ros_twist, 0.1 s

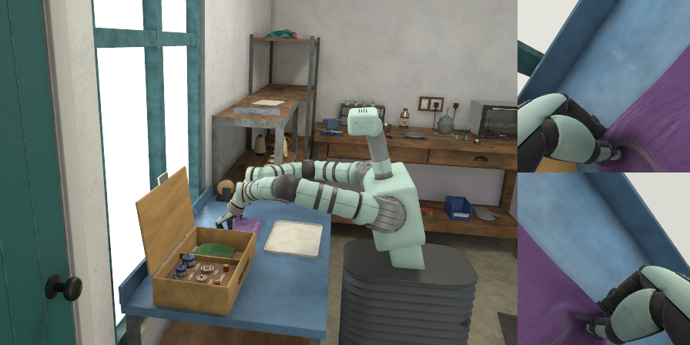R 663 -182 21, -17 -7 -98, 99 0 -17, 0, tips 14 32 105, 18 40 105, 5 39 105. L 663 35 20, -17 10 -98, -99 -1 17, 0, tips 13 -33 106, 18 -41 105, 6 -42 106. Base. Camera 291 1589 758, 16 -95 -28, -98 -17 3

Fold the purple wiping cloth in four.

right_twist: {linear: {x: 0.007, y: -0.014, z: 0.003}, angular: {x: 0.00, y: 0.00, z: 0.00}}
right_gripper: {position: 0.001}
right_thumb: {thumb_x: 0.000, thumb_y: 0.000, thumb_z: 0.000}
right_index: {index_x: 0.000, index_y: 0.000, index_z: 0.000}
right_middle: {middle_x: 0.000, middle_y: 0.000, middle_z: 0.000}
left_twist: {linear: {x: 0.008, y: 0.007, z: -0.001}, angular: {x: 0.00, y: 0.00, z: 0.00}}
left_gripper: {position: 0.000}
left_thumb: {thumb_x: 0.000, thumb_y: 0.000, thumb_z: 0.000}
left_index: {index_x: 0.000, index_y: 0.000, index_z: 0.000}
left_middle: {middle_x: 0.000, middle_y: 0.000, middle_z: 0.000}
cmd_vel: {linear: {x: 0.000, y: 0.000}, angular: {z: 0.00}}
